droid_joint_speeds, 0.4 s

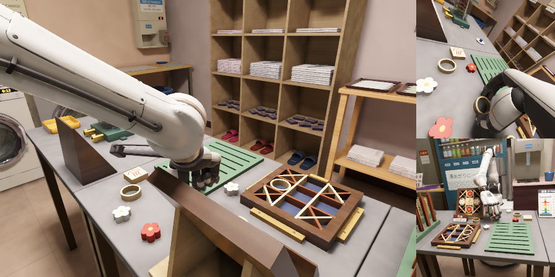R joints 5 -1 125 36 42 -89, 545 65 26, 1 0 -100, 78 63 1, 47, tips 21 32 176, 34 101 178, 9 101 178, -14 57 90, -30 56 81. Torso joints 303. Base. Camera 237 -324 416, 64 65 -40, 71 -71 -2

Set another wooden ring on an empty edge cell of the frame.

[0.00, -0.01, -0.01, -0.03, 0.02, 0.02, 0.76, 0.000, 0.000, 0.000, 0.000, 0.000, 0.000, 0.000, 0.000, 0.000, -0.001, 0.002, -0.014, -0.001, 0.003, -0.011, 0.000, 0.000, 0.000, 0.000]
